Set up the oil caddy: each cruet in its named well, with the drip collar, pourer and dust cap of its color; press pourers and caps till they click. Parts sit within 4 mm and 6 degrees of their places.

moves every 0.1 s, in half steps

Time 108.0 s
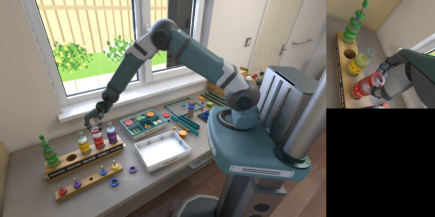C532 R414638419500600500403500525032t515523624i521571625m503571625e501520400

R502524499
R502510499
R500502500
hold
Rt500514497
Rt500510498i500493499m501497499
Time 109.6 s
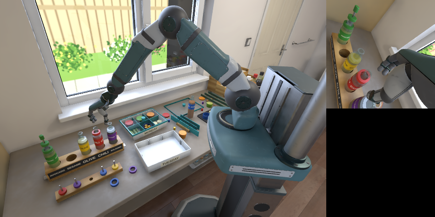C532 R423626424499600500405499530054t515512624i521581625m504581625e510510401

R612484567499520498500
R614492568499522498500
R614496568499522498500m501500500
R616498572501524497500
R616500572502524499500
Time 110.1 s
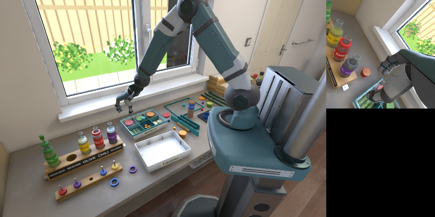C532 R453624442500600500413500549054t515513624i521581625m504581625e524499407

R616500572502524499500
R617502574503524496500
R619504573503524496500
R619504573504524496500
R619504573504524496500
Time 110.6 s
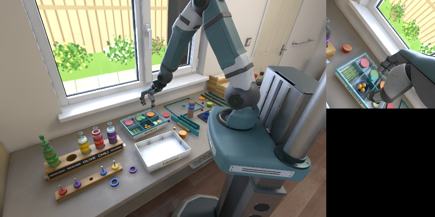C532 R483624461501600502426499567054t515513624i521581625m504581625e537495414

R619502573506524495500
R619504573506522495500
R619504573507520492500
R619504573506520490500
R618504571506520490500
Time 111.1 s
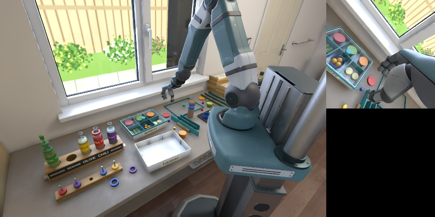C532 R512625481507600507441499581054t515513624i521581625m504581625e549494421

R621504572506520490500
R621504572506520490500
R621504572506518490500
R621504572504518489500
R621504572504518489500
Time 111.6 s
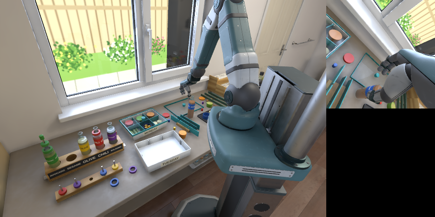C532 R542626500516598509456499590054t515513624i521581625m504581625e560496430

R620506570505516491500
R620508570505516491500
R620510570502514490500
R620514570502514490500
R619522568501516493500
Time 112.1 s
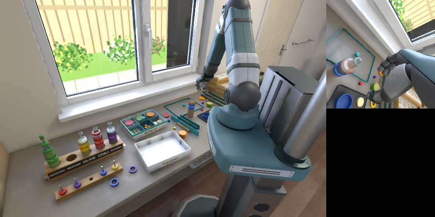C532 R573628519525597508469500595054t515513624i521581625m504581625e572503439

R616528567502516495500
R616538567502516495500
R611548566501516497500
R604562560501514497500
R596576555502514499500
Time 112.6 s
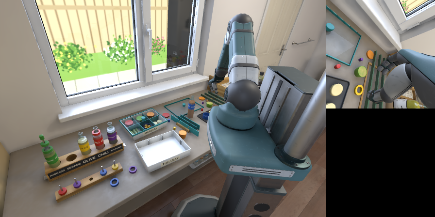C532 R601639537528596504483501599054t515513624i521581625m504581625e584519452

R579592548502512499500
R562604536502508499500
R540598522
R521582512502502499500
R509558505
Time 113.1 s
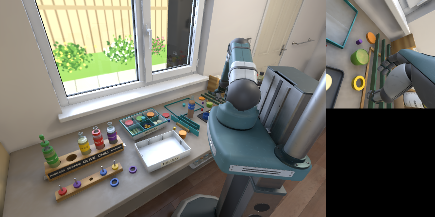C532 R615663546529596502490501599054t515513624i521581625m504581625e592544462

R503536501
R501516502
hold
R498500501
hold
hold
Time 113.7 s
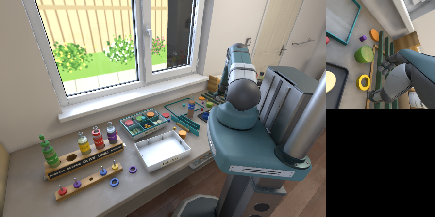C532 R616668546529596503490500599054t515513624i521581625m504581625e593548463

hold
R500514500t500503500i500498500m500499500
R500530500t501508500i500495500m500497500
R500544500t500503500i500498500m500499500
R502550499t500508499i500495499m500497499
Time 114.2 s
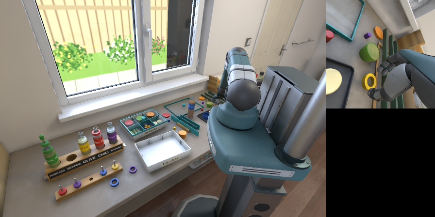C532 R616675546529596503490500599046t515517624i521578625m504580625e593553463

R502540499t500498500i500500501m500498500
R500524500i500501500
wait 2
R500502500
hold
Rt500506500i500494500m500495500
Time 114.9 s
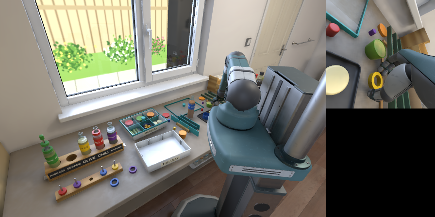C532 R616680546529596503490500599047t515516624i521578625m504577625e593559464

Rt500512500i500488500m500489500
Rm500489500
Rt500502500i500499500m500501500
Rt500507498i500498499m500501499
Rt501514496i500495498m500498498
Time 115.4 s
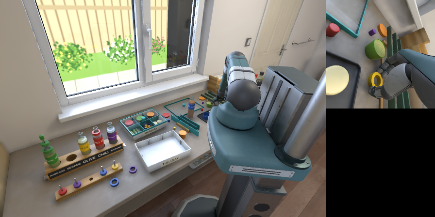C532 R616680546529596503490500599035t515522624i521572625m504572625e593559464

R500500500i500493498m500496498
R500490500t501514497i500490498m500494498
R500472500t501511498i500491499m500495499
R499448498t501508499i499493499m500496500
R496426496
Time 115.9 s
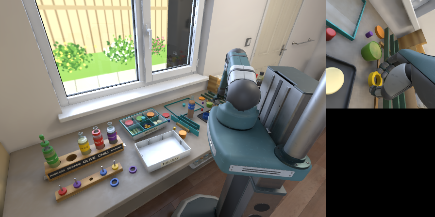C532 R616674546529596503490500599032t515524624i522572625m504570625e593553463

R488402488500498500500
R479386479t501510498i500493499
R463384467498496501500
R450394453498494501500t501512497i500492498
R434414439498490501500t501513497i499491498m500497499
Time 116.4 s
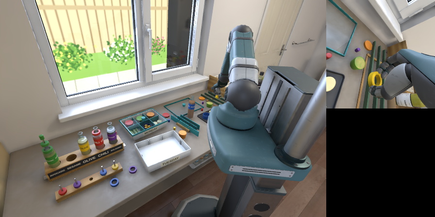C532 R608646539529596504487499599032t515524624i522572625m504570625e588525455

R420436428498488501500t501514497i499490498m501496499
R409460420498486501500
R405476416500484500500
R399486418498482501500
R396490420498482501500
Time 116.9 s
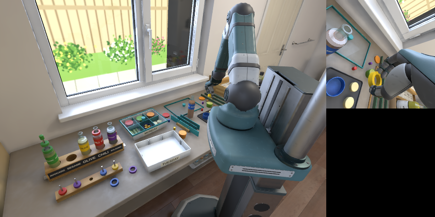C532 R585635517528596508473499596031t515524624i521572625m504570625e577507443

R393492424498480501500
R389492425498478501500
R387492429498476501500
R385492430498474501500
R384492433498472501500
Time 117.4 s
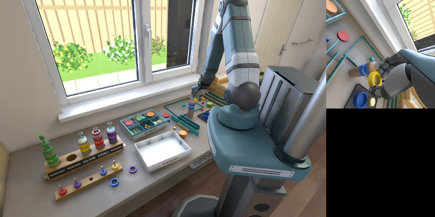C532 R557632497525596514453500589031t515524624i521572625m504570625e565499434

R382492433498470501500
R382492433499470503500
R380492434499468503500
R379490435498468501500
R380490434496468502500
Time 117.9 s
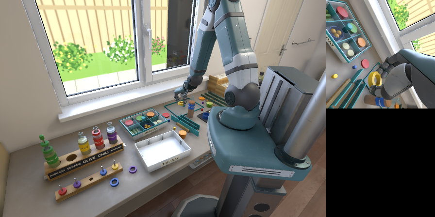C532 R528629479520596520430500571031t515524624i521572625m504570625e552494424

R379490437496466502500
R379492437499466503500
R377492436499466503500
R377492436496468502500
R377490436496468502500
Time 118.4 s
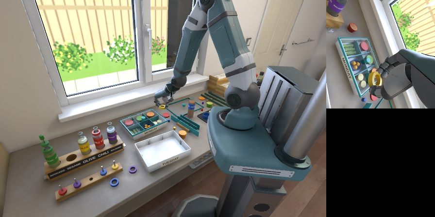C532 R498627462513596523412501547031t515524624i521572625m504570625e541493415

R379490435499470503500
R376490434499470503500
R376492434498472501500
R379492435498474501500
R379490435498474501500
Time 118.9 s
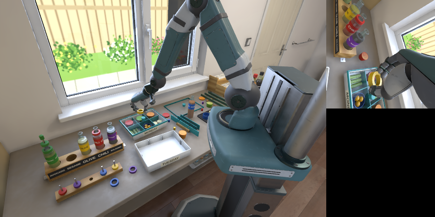C532 R467624446506597525403501522031t515524624i521572625m504570625e530496407

R380490434498476501500
R380492434499478503500
R380492434499478503500
R380492434501478502500
R379492435500480500500
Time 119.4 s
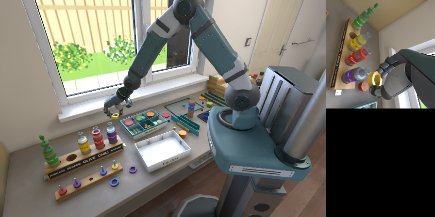C532 R436622429501597525400500501031t515524624i521572625m504570625e518502400

R381494436498482501500
R383496435499484503500
R389496439499484503500
R404498447501488502500
R426502459501490502500
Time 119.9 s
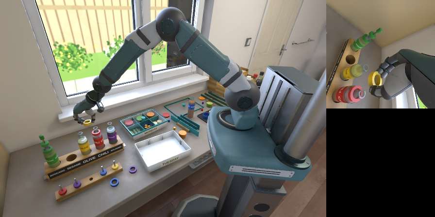C532 R407620413497597525401501487031t515524624i521572625m504570625e505513394

R450504471
R469506482498496501500t501511498i499491498m500497499
R487504491t501508498i499492498m500498499
R496502496
Ri499493498
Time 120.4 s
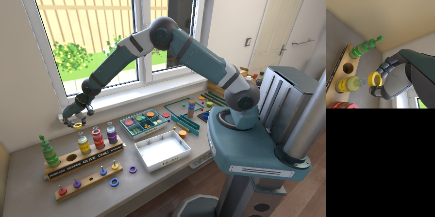C532 R400622408496597524401500484032t515523624i521571625m504570625e501518393

R500500500501500502500
hold
hold
R502508499503496501500
R501516497505492502500
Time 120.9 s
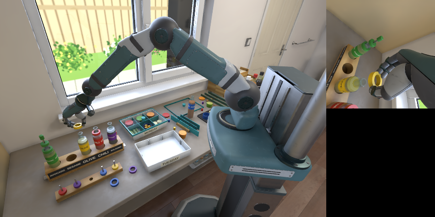C532 R400622408495597525402500482032t515523624i521571625m504570625e501519393

R501518497509490505500
R501516497512488505500
R501512497509490505500
R501510497506492504500
R502516499506492504500
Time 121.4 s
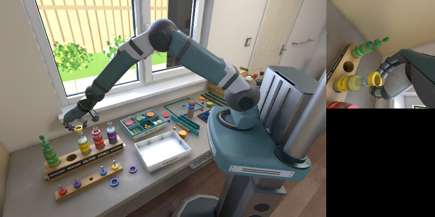C532 R400626408489594532404497473032t515523624i521571625m504570625e500520392

R502526499507492501500
R500544500
R500560500
R500554500501500502500
R500538500
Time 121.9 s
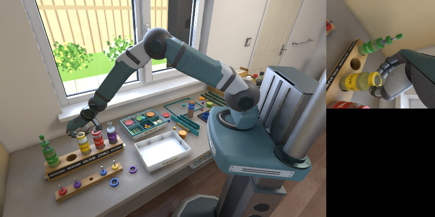C532 R400638408487593535405498470032t515523624i521571625m504570625e496527393

R500518500
hold
hold
Rt500507499i500495499m500499500
R500498500t500502500i500498500
R500496500t500499500i500501500m500501500
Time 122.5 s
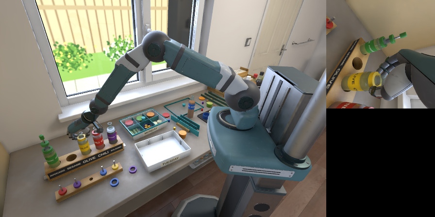C532 R400640408486593535405497470033t515522624i521572625m504570625e495528393

R500492500t500497500i500503500m500503500
R502478499t500495500i500505500m500505500
R504462498t500491500i500509500m500510500
R512442496i500506500
R528436493i500504500
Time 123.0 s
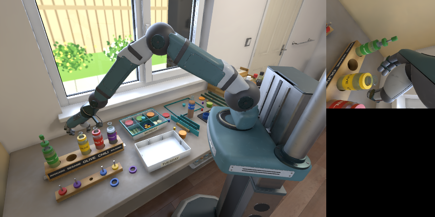C532 R402630407486593535405497470052t515514624i521580625m504580625e498522392

R561466483
R592508474497500499500
R604534471492506497500
R603546474485514496500
R594546478479522497500
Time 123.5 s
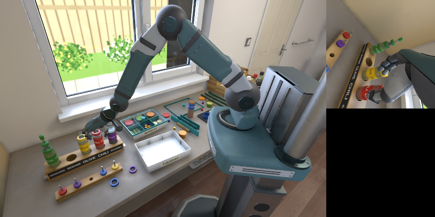C532 R427635401489595528403496477053t515513624i521581625m504581625e506511390

R584542481476526496500
R576540482475528495500
R572542482475530495500
R576548482475530495500
R580556481478528495500
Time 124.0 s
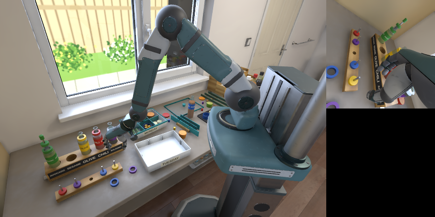C532 R448647396498600507400498504053t515513624i521581625m504581625e506511391

R577568480483520497500
R573578480489512496500
R556574486495506498500
R534564492
R518548496
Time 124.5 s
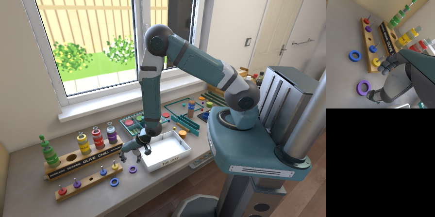C532 R463666392500600500401500513053t515513624i521581625m504581625e497524391

R505530497
R502514499
R500504500
hold
hold
R500514500t500504500i500498500
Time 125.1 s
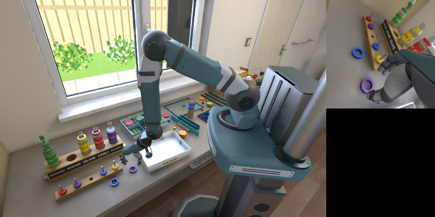C532 R464668392500600500401500513053t515513624i521581625m504581625e495528392

R500530500t500509500i500495500m500498500
R498544501t500504500i500498500m500499500
R500550500t500508499i500495500m500497500
R500540500t500497500i500500501
R500524500
